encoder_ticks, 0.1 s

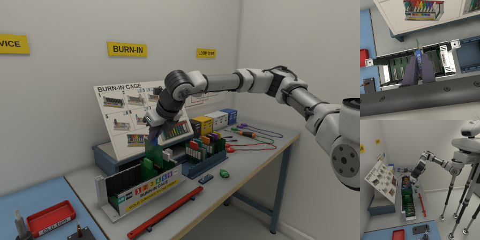R joints 47 106 -82 118 -105 79 76, 770 103 1061, 56 -1 -83, -2 -100 0, 9. Torso joints 656. Base. Camera 272 482 1311, 67 -68 -29, -71 -70 1
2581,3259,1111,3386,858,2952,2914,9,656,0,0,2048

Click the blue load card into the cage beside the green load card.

2583,3254,1104,3391,849,2948,2918,0,656,0,0,2048
